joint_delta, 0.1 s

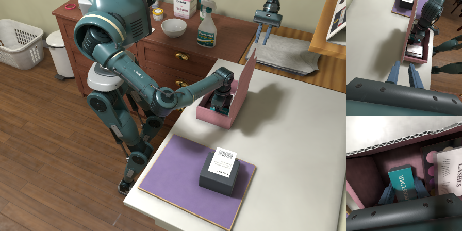R joints 60 20 -79 78 -118 84 -112, 487 -81 15, 0 0 -100, 20 98 0, 45. L joints 91 26 -89 43 -54 88 -84, 605 153 255, -12 -58 -80, -98 19 0, 24. Torso joints 454. Base. Camera 560 -1064 1027, -19 66 -73, 96 27 -1

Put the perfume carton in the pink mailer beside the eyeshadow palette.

R499499499499499499500512 L500499500498500501499500 B500500500
